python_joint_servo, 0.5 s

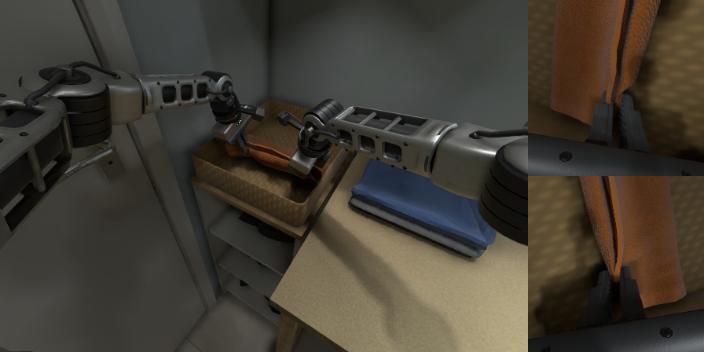R joints 85 -6 -104 47 -97 54 -19, 606 84 65, 38 20 -90, 91 -25 33, 10. L joints 88 29 -107 47 -75 56 -91, 654 260 64, 30 -15 -94, -91 24 -33, 8. Torso joints 391. Base. Head 18 42. Camera 120 26 471, 71 23 -67, 31 -95 0
right.servo_j([1.490, -0.107, -1.815, 0.825, -1.698, 0.947, -0.330])
right.gripper.move(0.010)
left.servo_j([1.532, 0.511, -1.868, 0.817, -1.304, 0.984, -1.583])
left.gripper.move(0.008)
torso.move(0.391)
base.move(0.000, 0.000, 0.000)
head.move(0.314, 0.733)

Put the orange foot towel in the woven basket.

right.servo_j([1.461, -0.115, -1.766, 0.786, -1.609, 1.006, -0.408])
right.gripper.move(0.020)
left.servo_j([1.523, 0.486, -1.875, 0.769, -1.280, 1.092, -1.611])
left.gripper.move(0.048)
head.move(0.317, 0.733)
